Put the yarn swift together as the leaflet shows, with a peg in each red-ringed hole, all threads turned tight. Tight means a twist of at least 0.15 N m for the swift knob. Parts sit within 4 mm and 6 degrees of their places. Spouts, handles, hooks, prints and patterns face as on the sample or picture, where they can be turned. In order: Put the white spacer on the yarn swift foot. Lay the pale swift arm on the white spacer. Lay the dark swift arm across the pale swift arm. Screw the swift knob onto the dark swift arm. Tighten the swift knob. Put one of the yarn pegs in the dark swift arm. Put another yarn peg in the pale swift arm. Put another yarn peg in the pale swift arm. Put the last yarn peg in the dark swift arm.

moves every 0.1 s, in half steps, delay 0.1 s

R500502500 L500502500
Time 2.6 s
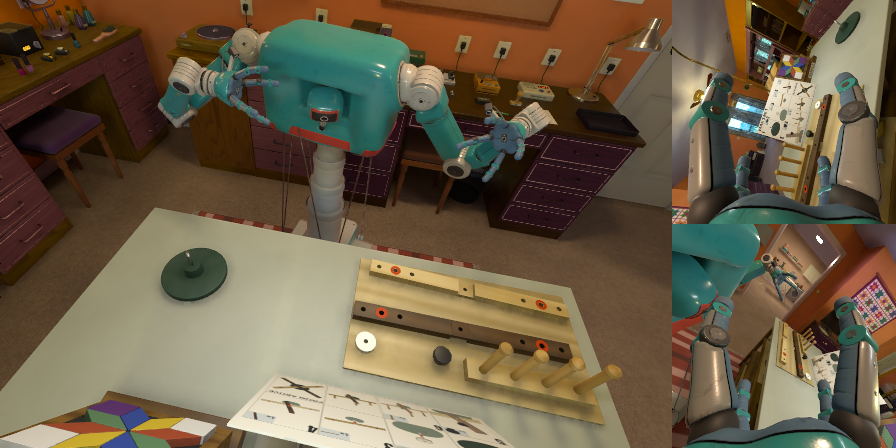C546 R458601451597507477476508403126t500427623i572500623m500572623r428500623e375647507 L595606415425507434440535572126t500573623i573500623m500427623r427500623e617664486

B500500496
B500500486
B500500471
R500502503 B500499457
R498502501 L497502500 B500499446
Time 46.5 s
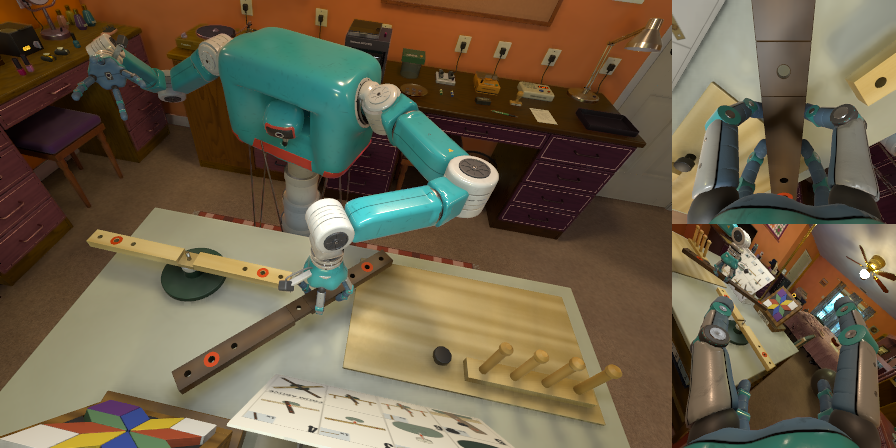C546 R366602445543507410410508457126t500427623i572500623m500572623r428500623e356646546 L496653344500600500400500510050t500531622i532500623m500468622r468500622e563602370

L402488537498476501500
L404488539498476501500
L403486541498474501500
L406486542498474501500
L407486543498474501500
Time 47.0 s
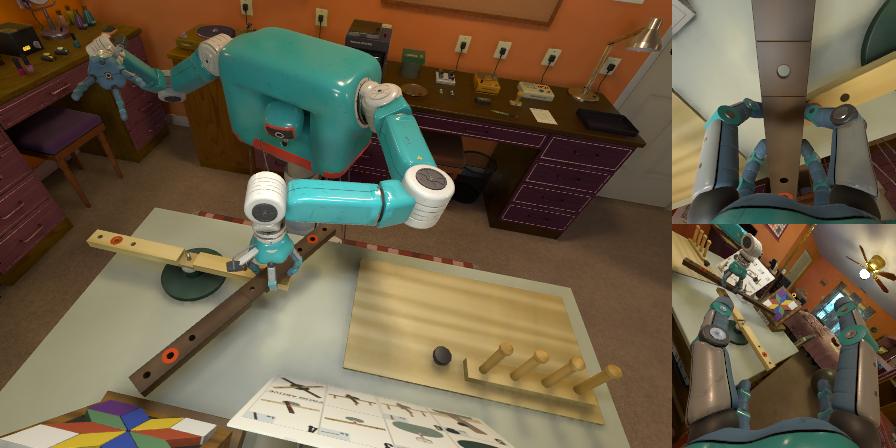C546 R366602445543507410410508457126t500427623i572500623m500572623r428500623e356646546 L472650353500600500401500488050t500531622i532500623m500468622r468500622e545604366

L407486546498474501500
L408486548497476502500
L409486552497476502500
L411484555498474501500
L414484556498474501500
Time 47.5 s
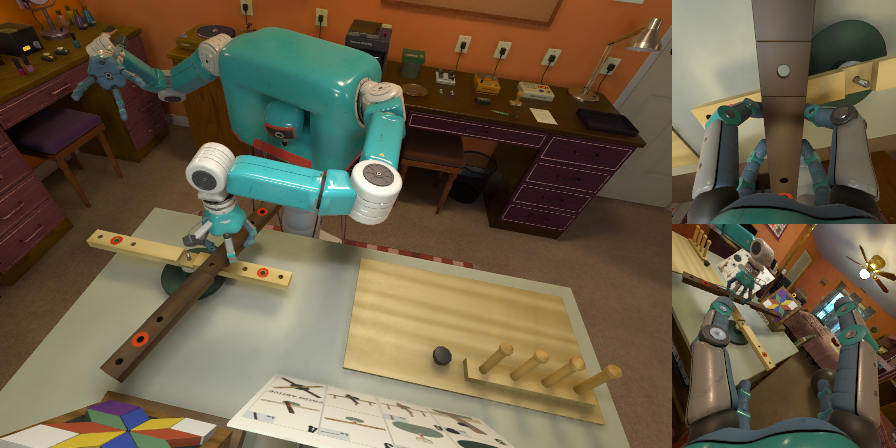C546 R366602445543507410410508457126t500427623i572500623m500572623r428500623e356646546 L444646368500600500407500462050t500531622i532500623m500468622r468500622e516603367

L414488558498474501500
L417494556498476501500
L436512544498480501500
L460532530498488501500
L482538516498494501500
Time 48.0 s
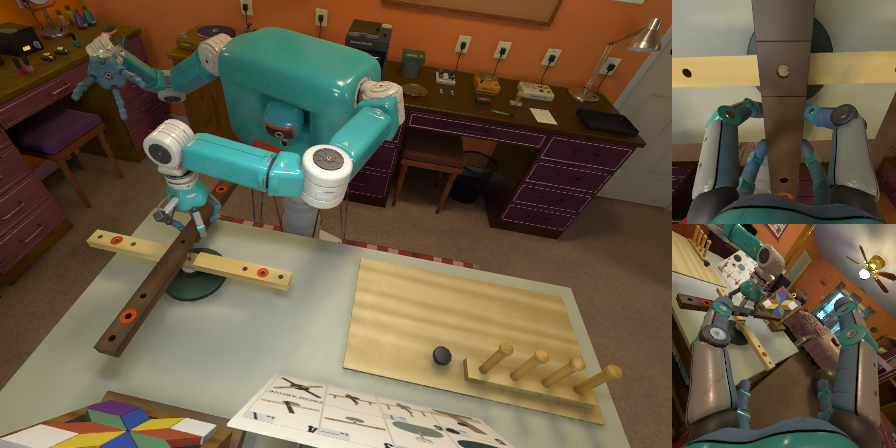C546 R366602445543507410410508457126t500427623i572500623m500572623r428500623e356646546 L426647380500600500416500445050t500531622i532500623m500468622r468500622e499602373

L495530504t500470485
L500516500
hold
hold
hold
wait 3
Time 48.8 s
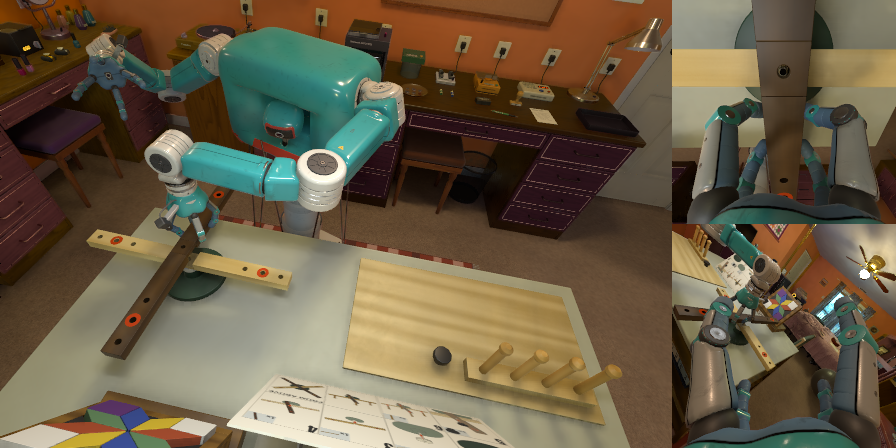C546 R366602445543507410410508457126t500427623i572500623m500572623r428500623e356646546 L425652381500600500417500444050t500531622i532500623m500468622r468500622e497605375

L502502503
L502506503
L504510505498500501500
L504510505
L502510503
L501510504
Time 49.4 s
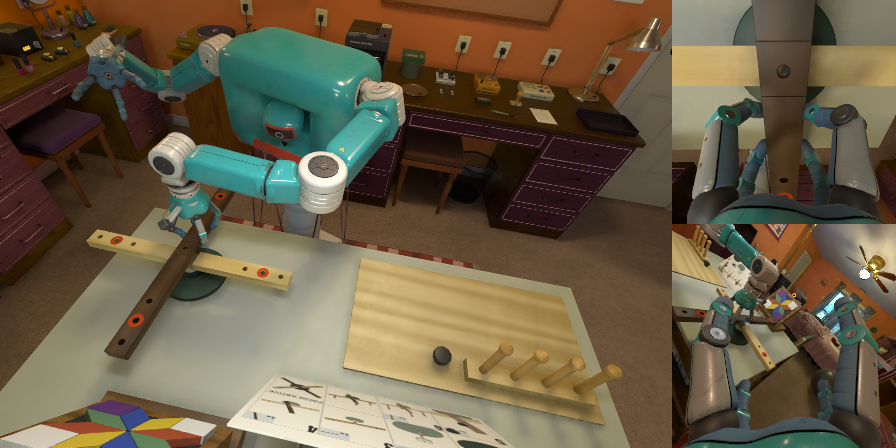C546 R366602445543507410410508457126t500427623i572500623m500572623r428500623e356646546 L425654382499600500417499444050t500531622i532500623m500468622r468500622e497607374

L501510504498500501500
L501510502
L502510499
L500510500
L501510502
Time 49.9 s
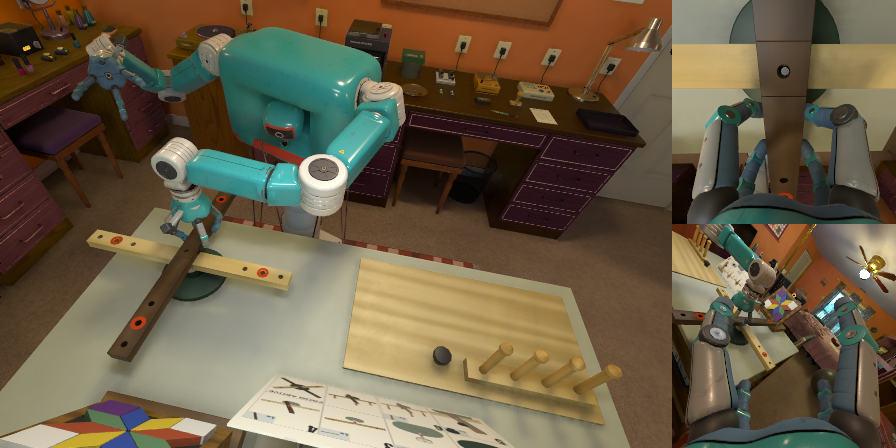C546 R366602445543507410410508457126t500427623i572500623m500572623r428500623e356646546 L425657382499600500417499444050t500531622i532500623m500468622r468500622e498608374

L501508502
L501508502
L501508502
L501508502
L501512502
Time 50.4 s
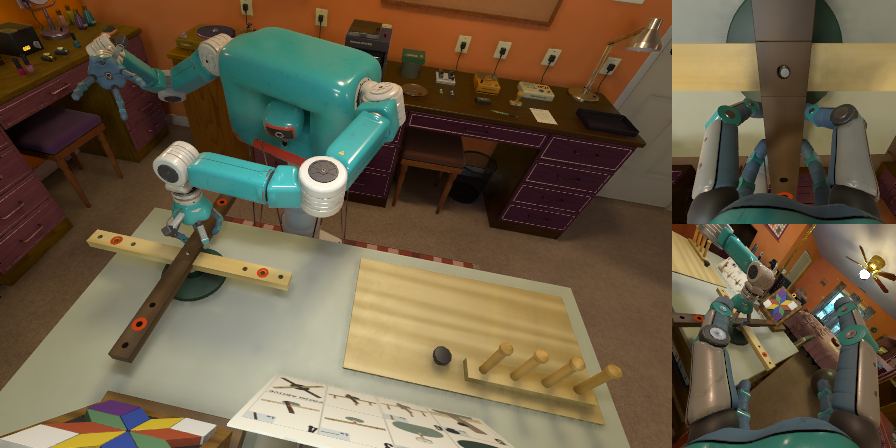C546 R366602445543507410410508457126t500427623i572500623m500572623r428500623e356646546 L425659382499600499417498444050t500531622i532500622m500468622r468500622e498609374

L501514502
L500500500500500500500
L500490500
hold
hold
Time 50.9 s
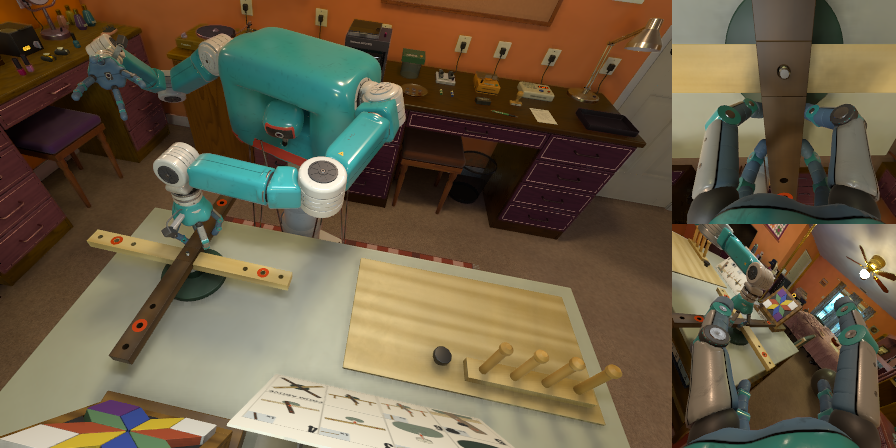C546 R366602445543507410410508457126t500427623i572500623m500572623r428500623e356646546 L425660382499600500417499444050t500532622i532500622m500468622r468500622e498610374

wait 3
L500500503500500500500
L500502503
L500506503
L500508503
L501510502
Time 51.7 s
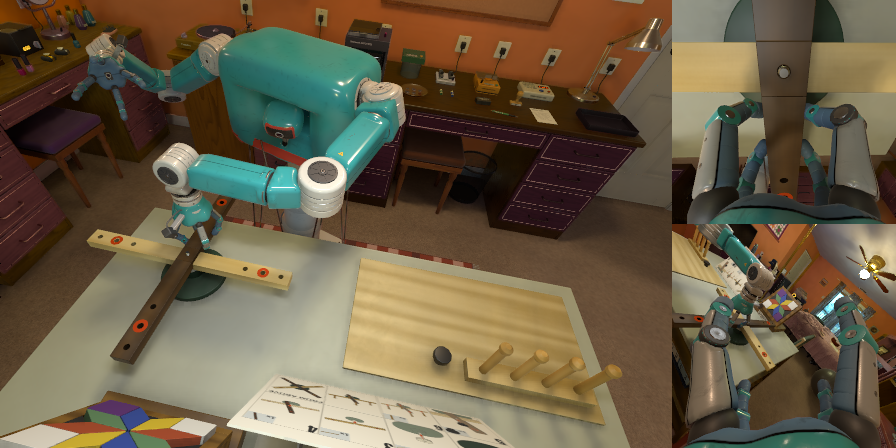C546 R366602445543507410410508457126t500427623i572500623m500572623r428500623e356646546 L425661382499600500417499444050t500532622i532500622m500468622r468500622e498610375

L501510502
hold
Li458500472m501542473
hold
Lm501542473
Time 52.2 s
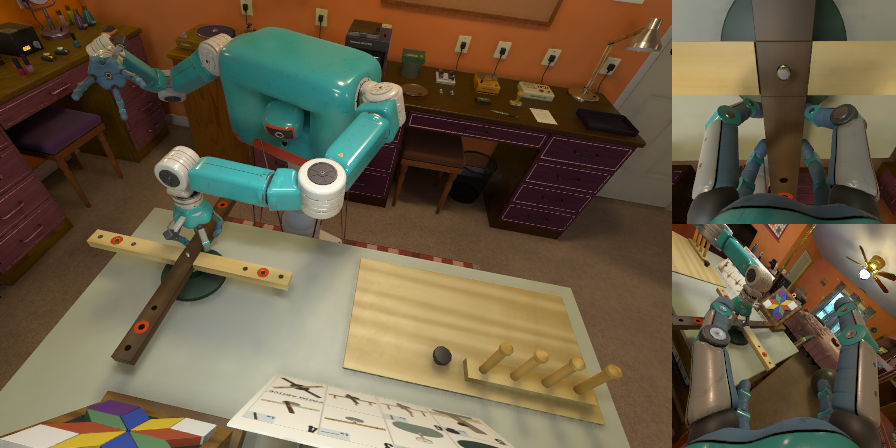C546 R366602445543507410410508457126t500427623i572500623m500572623r428500623e356646546 L425662382499600500417499444050t500532622i532500622m500468622r468500622e498611375

L500502500t500475489i464500480m501536480r536500481
Lt500490497i484500495m501516495r515500495
Lt500501500i501500500m500499500r499500500
Lt500502500i502500500m500498500r498500500
Lt500503500i502500500m500497500r498500500
Lt500503500i503500500m500497500r497500500
hold
Lt500502500m500498500
Lm500499500
L501490502i501500500m500499500r499500500
L501474502t500498501i497500501m500503501r502500501
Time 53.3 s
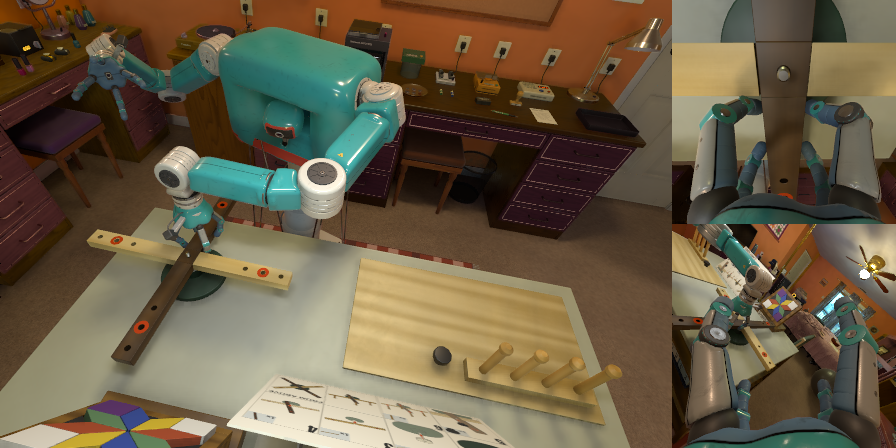C546 R366602445543507410410508457126t500427623i572500623m500572623r428500623e356646546 L425662382499600500417499444061t500537622i537500623m500463623r463500623e498611375

L510456497500498500500t500496501i496500501m500504501r504500501
L526448491500494500500i495500500m500505500
L555456476500490500500t500495500i495500500m500505500r505500500
L580474466502488499500t500499500i498500500m500502500r502500500
L595486460502486499500t500491498i487500497m500512497r513500497
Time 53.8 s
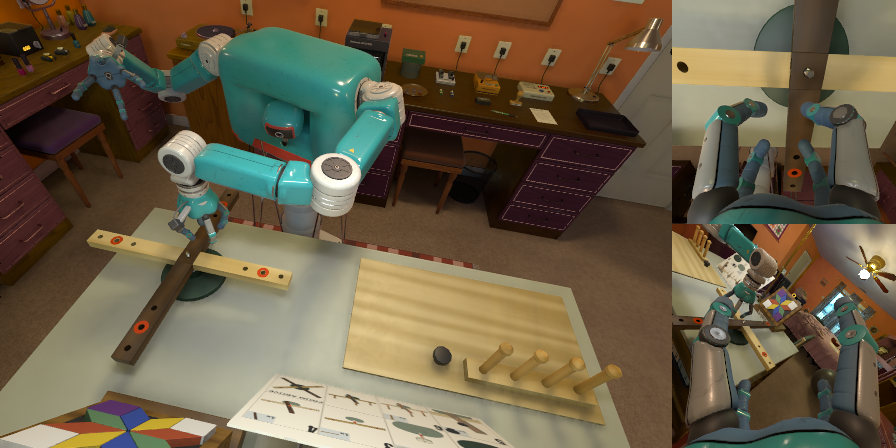C546 R366602445543507410410508457126t500427623i572500623m500572623r428500623e356646546 L436650377499600500421499439050t500532623i532500623m500468623r468500623e508605369

L597490459500484500500t500497500i497500500m500503500r503500500
L595494460500484500500t500492498i489500497m500511497r511500497
L594496461500484500500t500501501i503500501m500497501r497500501
L595498460502484499500
L597498459502484499500
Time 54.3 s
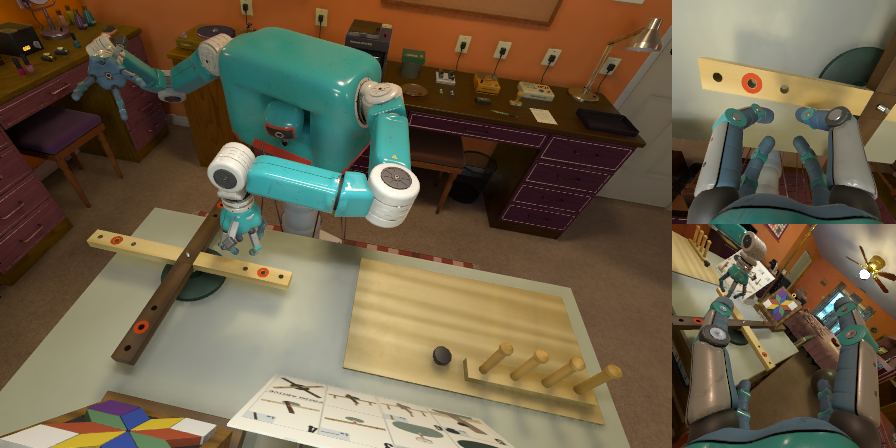C546 R366602445543507410410508457126t500427623i572500623m500572623r428500623e356646546 L462648366499600500431499428040t500527623i526500622m500473622r473500623e535604365

L595500460499486498500
L595502460499486498500t500501500
L595502460500484500500
L598502460502484499500
L596502461502484499500
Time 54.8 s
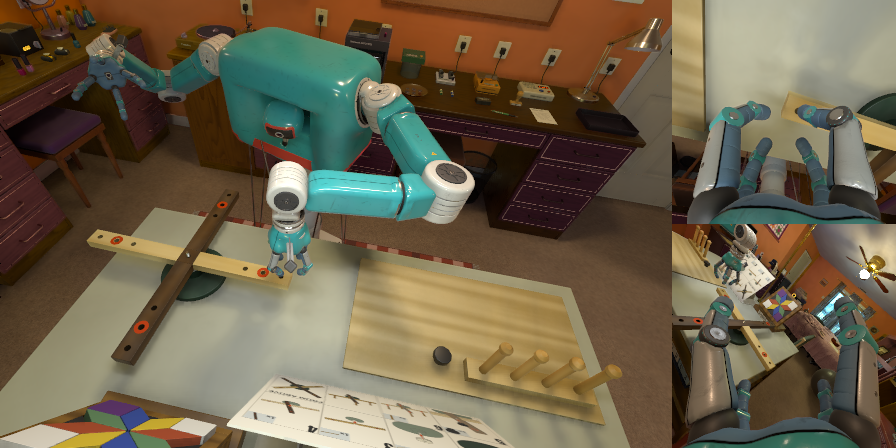C546 R366602445543507410410508457126t500427623i572500623m500572623r428500623e356646546 L488648354499600500442499418044t500529623i528500623m500471623r471500623e559601369

L595502460500486500500
L595502460500486500500
L595502460500484500500
L595502460500484500500
L592502459500484500500
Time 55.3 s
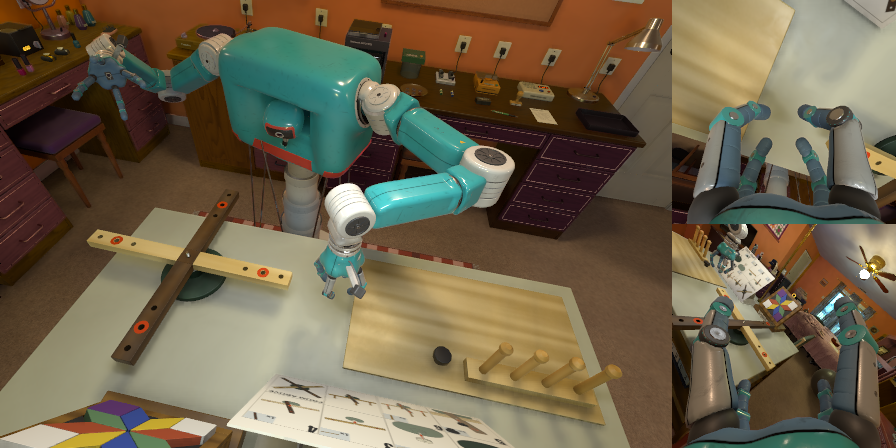C546 R366602445543507410410508457126t500427623i572500623m500572623r428500623e356646546 L511648344499600500453500412044t500529623i528500623m500471623r471500623e575598376

L595504460499484498500
L595506460499484498500
L595510460500484500500
L595514460500484500500
L594520461502484499500
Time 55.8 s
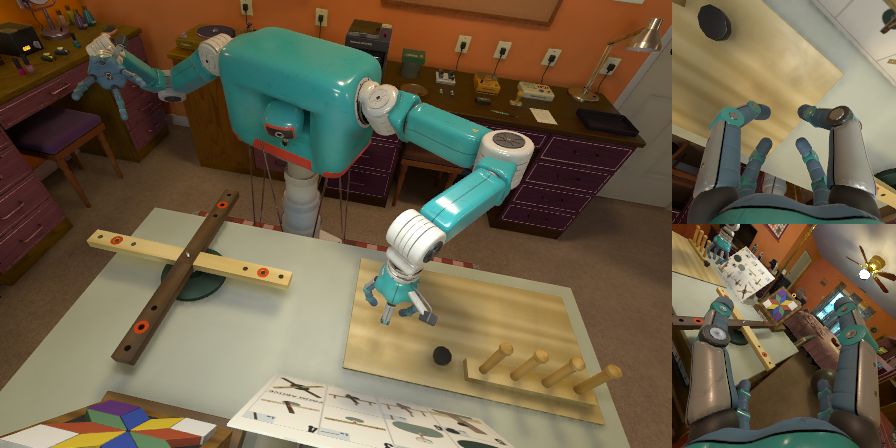C546 R366602445543507410410508457126t500427623i572500623m500572623r428500623e356646546 L537649332499600500467499405044t500529623i528500623m500471623r471500623e586593384

L591524461502484499500
L591532461500484500500
L586538464499486498500
L575546470499490498500
L556552477500494500500
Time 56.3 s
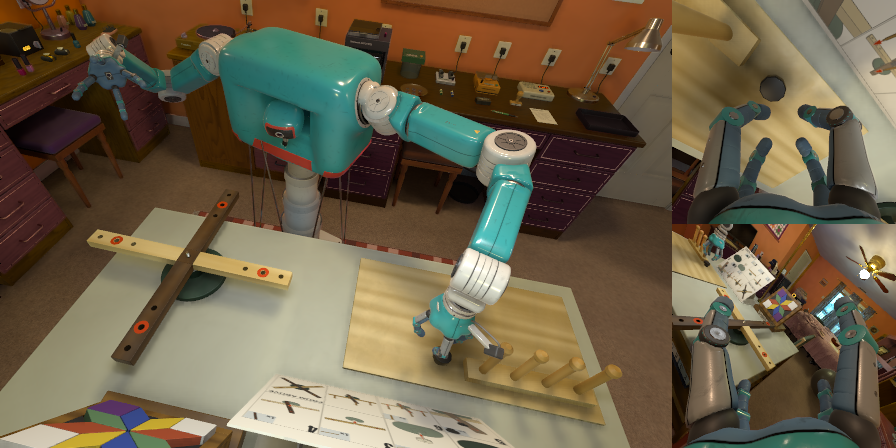C546 R366602445543507410410508457126t500427623i572500623m500572623r428500623e356646546 L563659320500600500482500402044t500529623i528500623m500471623r471500623e589596387

L531546488
L510534497
L503518500
L500508500
hold
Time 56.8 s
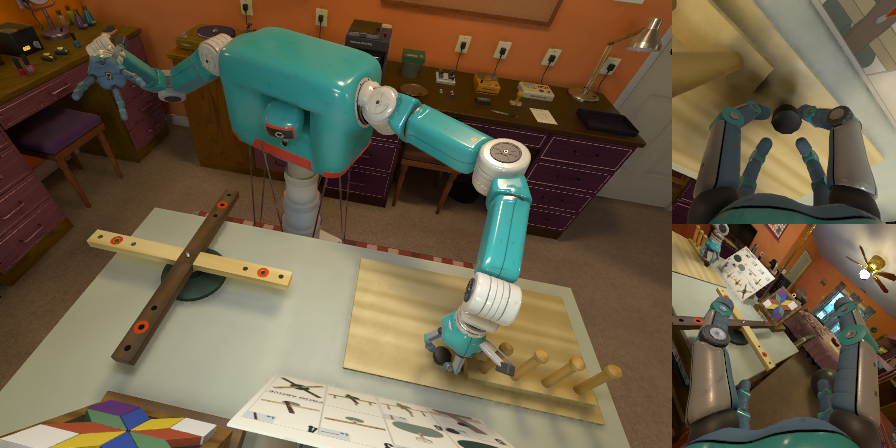C546 R366602445543507410410508457126t500427623i572500623m500572623r428500623e356646546 L567666318500600501483500402044t500529623i528500623m500471623r471500623e588599386

hold
hold
L497510500
L494520499
L497526500
L500524500
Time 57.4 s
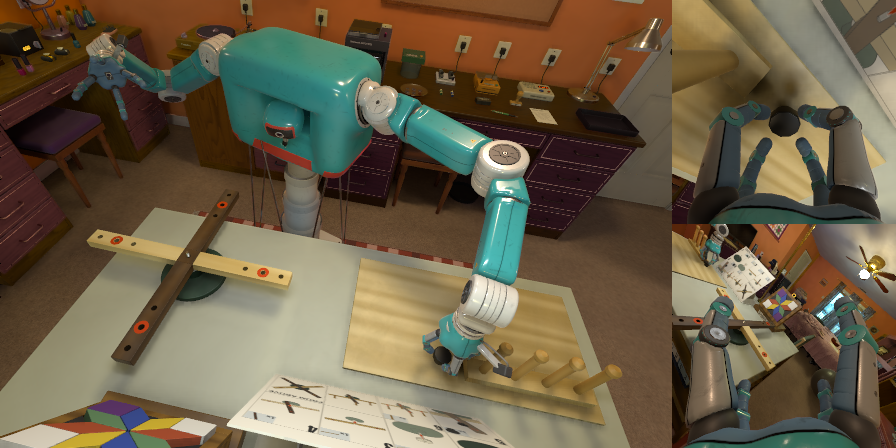C546 R366602445543507410410508457126t500427623i572500623m500572623r428500623e356646546 L566669318500600500483500402044t500529623i528500623m500471623r471500623e587601385

L500514500
hold
hold
L500502503t500496500i496500500m500504500r504500500
Lt500495500i495500500r505500500
Lt500495500m500505500r505500500
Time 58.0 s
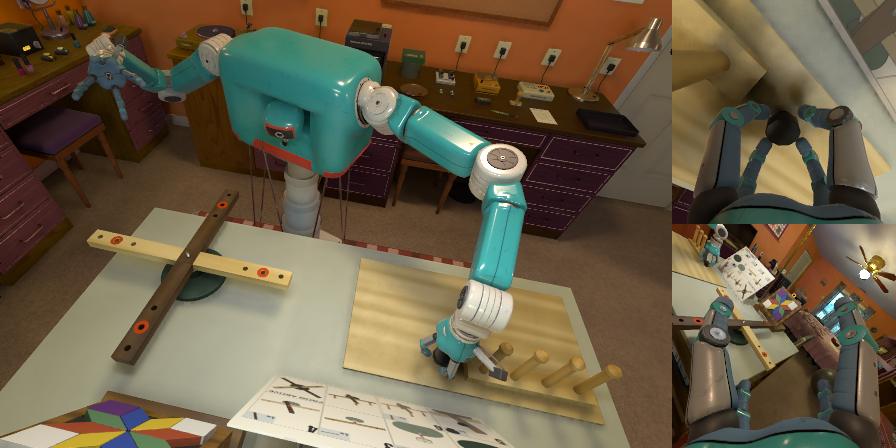C546 R366602445543507410410508457126t500427623i572500623m500572623r428500623e356646546 L566671318500600500483500402043t500528623i528500623m500471623r472500623e587602385

Lt500495500i495500500m500505500r505500500
Lt500495500i495500500m500505500r505500500
Lt500498499i497500499m500502499r503500499
Lt500494497i491500496m500509496r509500496
Lt500490495i485500493m500515493r515500493
Lt500488495i483500492m500517493r517500492
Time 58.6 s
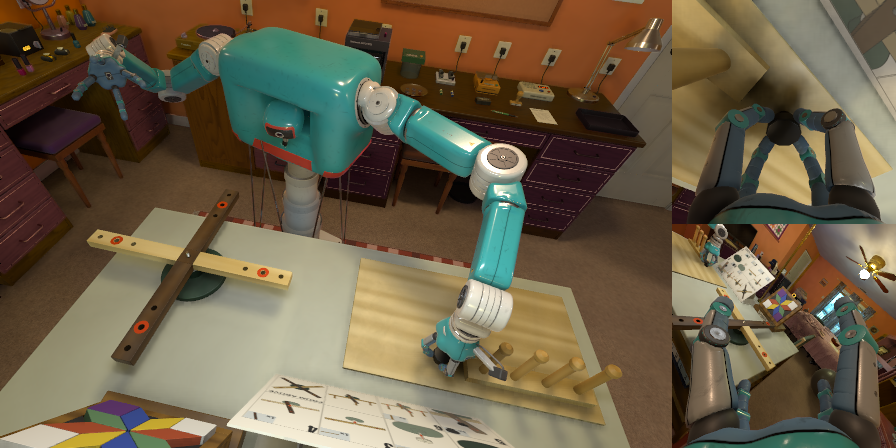C546 R366602445543507410410508457126t500427623i572500623m500572623r428500623e356646546 L566671318500600500483500402032t500522623i523500623m500477622r477500623e587602385

Lt500489495i484500493m500516493
Lr516500493
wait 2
L498486501
L494472502500498500500
L472460509499494498500
L446456519499490498500
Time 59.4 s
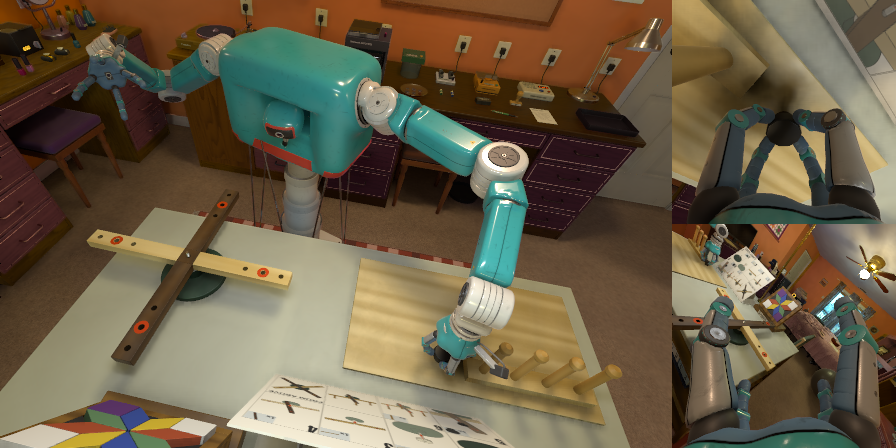C546 R366602445543507410410508457126t500427623i572500623m500572623r428500623e356646546 L566668318500600500483500401032t500522623i523500623m500477622r477500623e588600385

L422464527500482500500
L408476531500474500500
L399482532500472500500e482488486
L397484533500472500500e477496480
L400486534500472500500e473504478
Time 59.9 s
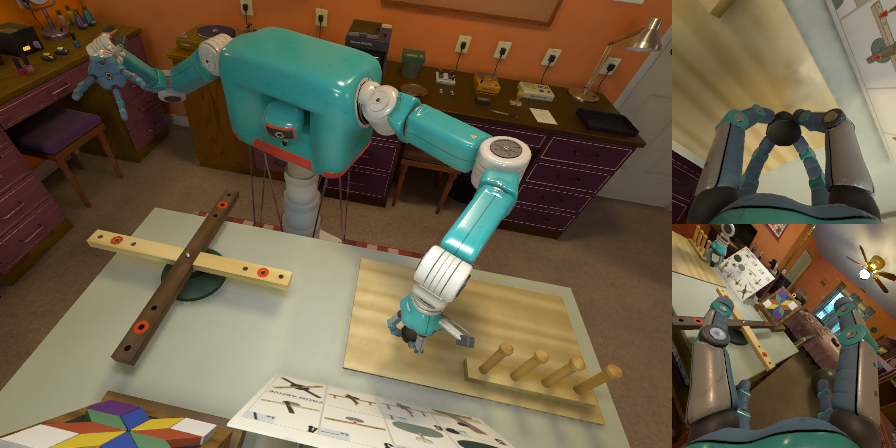C546 R366602445543507410410508457126t500427623i572500623m500572623r428500623e356646546 L542659326500600500504500400032t500522623i523500623m500477622r477500623e584597383

L402486533500472500500
L399484532500472500500
L399484532500474500500
L400486534500474500500
L400484534500474500500
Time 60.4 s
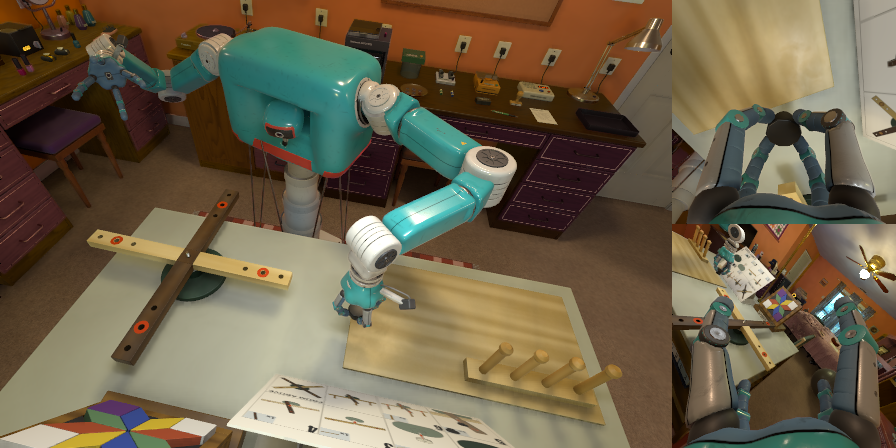C546 R366602445543507410410508457126t500427623i572500623m500572623r428500623e356646546 L517655335500600500527500404032t500522623i523500623m500477622r477500623e576599377

L400484534498474501500
L400484534498474501500
L400484534500474500500
L399484532500474500500
L402484533500474500500
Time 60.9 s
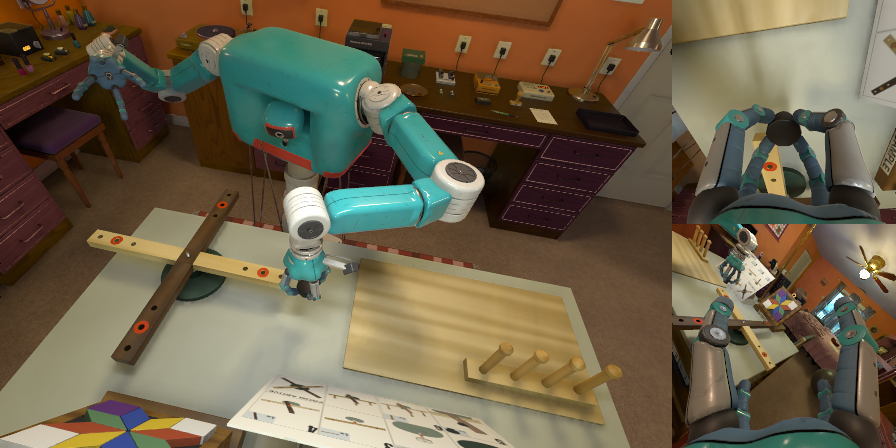C546 R366602445543507410410508457126t500427623i572500623m500572623r428500623e356646546 L489650344500600500549500413032t500522623i523500623m500477622r477500623e557602368

L402484533500474500500
L402484533498474501500
L400484534498474501500
L400484534500474500500
L400484534500474500500
